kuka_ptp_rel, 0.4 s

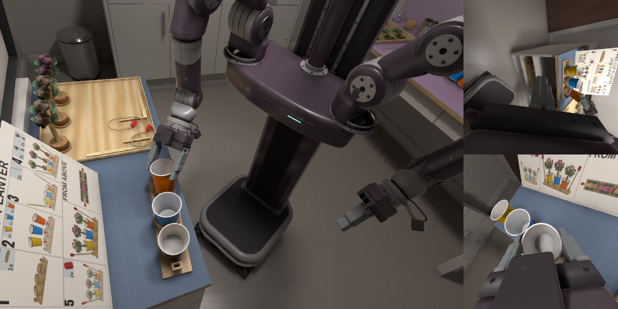R joints 1 21 70 94 -21 -52 10, 443 -134 137, 69 26 -67, 21 -96 -16, 72. L joints 78 32 37 125 90 44 50, 246 327 180, 64 -31 -70, 45 -59 67, 0. Torso joints 766. Base. Camera 729 242 762, -58 -34 -75, -64 76 15

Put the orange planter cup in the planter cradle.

R: PTP_REL {A1 0.39, A2 6.50, A3 0.16, A4 -6.02, A5 -0.10, A6 -0.58, A7 -0.23}
R: GRIP(72.0)
L: PTP_REL {A1 -0.02, A2 -0.03, A3 0.03, A4 0.02, A5 0.05, A6 0.00, A7 -0.04}
